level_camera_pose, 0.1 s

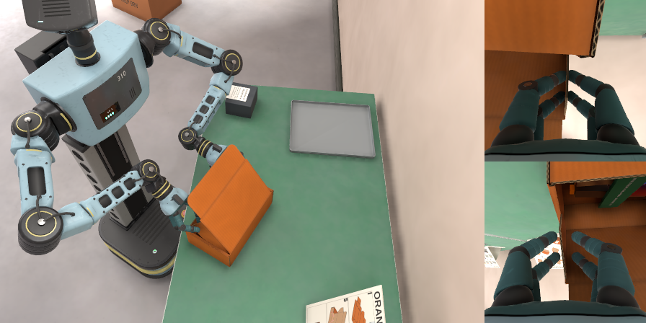R -141 1058 502, 64 64 -42, 57 -3 82, 19, tips 19 -19 131, 19 17 131, -19 18 131, -19 -16 131. L -2 1079 708, 85 13 -52, 52 4 85, 0, tips 19 9 130, 19 -4 129, -19 -5 130, -19 8 131. Base. Camera 1220, 0 82 57, 100 0 0
R465765375564564458557497582019t500500500i500500500m500500500r500500500 L499770427585513448552504585000t500500500i500500500m500500500r500500500 B500500500

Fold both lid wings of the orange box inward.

R460760378564565459556497583066t500475498i500521500m500521500r500474500 L499770427585512448552503586000t500482491i500527481m500526482r500466475
